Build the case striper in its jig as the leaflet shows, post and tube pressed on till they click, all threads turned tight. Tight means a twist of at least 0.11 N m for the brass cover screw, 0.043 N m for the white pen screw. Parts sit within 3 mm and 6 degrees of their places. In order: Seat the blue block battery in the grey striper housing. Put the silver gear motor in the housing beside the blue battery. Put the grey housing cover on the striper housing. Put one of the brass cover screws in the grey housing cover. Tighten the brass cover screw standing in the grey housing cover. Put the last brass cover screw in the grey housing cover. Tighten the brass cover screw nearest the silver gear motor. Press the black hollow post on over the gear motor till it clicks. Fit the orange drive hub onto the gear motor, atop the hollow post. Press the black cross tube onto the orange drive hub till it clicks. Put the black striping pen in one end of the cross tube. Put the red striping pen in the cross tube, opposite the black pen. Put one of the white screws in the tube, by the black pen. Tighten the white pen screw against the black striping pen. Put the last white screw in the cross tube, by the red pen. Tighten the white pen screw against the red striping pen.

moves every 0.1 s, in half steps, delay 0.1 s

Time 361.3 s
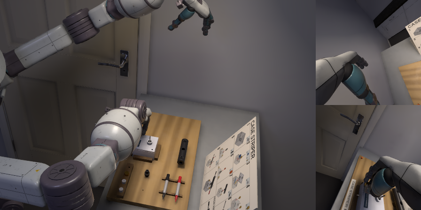C538 R502764538500600503543497590007t521544653i534571654m509572655e460691405 L545668590479593530403485479119t521514652i530370654m506370654e440674591

R500504502500564498500e511524506
R502502502500566498500e522548514
R502502502500576500500e529552532
R502502502498588500500t503510497
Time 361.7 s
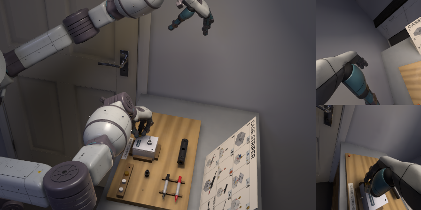C538 R502764538502600503578497562007t521544653i534571654m509572655e462693406 L545668590479593530403485479119t521514652i530370654m506370654e440674591

R501502504498598500500e527484588
R501502504498606498500
R501502504498610498500e524472624
R502502502496612499500e516462635
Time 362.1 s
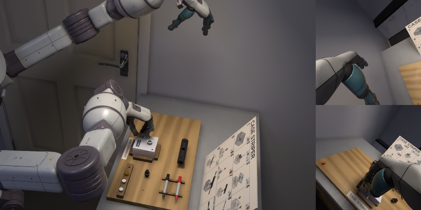C538 R502765538502600502600498497007t521543653i534571654m509571655e467694421 L545668590479593530403485479119t521514652i530370654m506370654e440674591

R502502502496612499500e507458640
R500502502496612499500e494446635
R500502502496602499500e486448620
R500502500496582501500e490472590
